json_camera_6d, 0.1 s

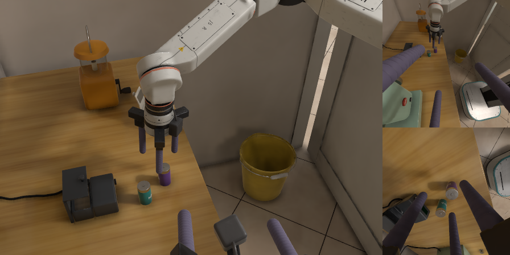R -83 72 950, -6 75 65, 82 -34 46, 78. L 44 151 478, -5 -24 97, 92 -38 -5, 116. Camera 765, -2 -76 -65
{"right": {"position": [-0.083, 0.072, 0.950], "rotation": [-0.570, -0.565, 0.597, 0.819, -0.337, 0.463], "gripper": 0.078}, "left": {"position": [0.044, 0.151, 0.478], "rotation": [-0.377, -0.893, -0.245, 0.925, -0.378, -0.048], "gripper": 0.116}}

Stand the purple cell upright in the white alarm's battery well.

{"right": {"position": [-0.087, 0.088, 0.963], "rotation": [-0.571, -0.528, 0.629, 0.821, -0.377, 0.428], "gripper": 0.070}, "left": {"position": [0.044, 0.151, 0.478], "rotation": [-0.376, -0.893, -0.246, 0.925, -0.376, -0.047], "gripper": 0.116}}
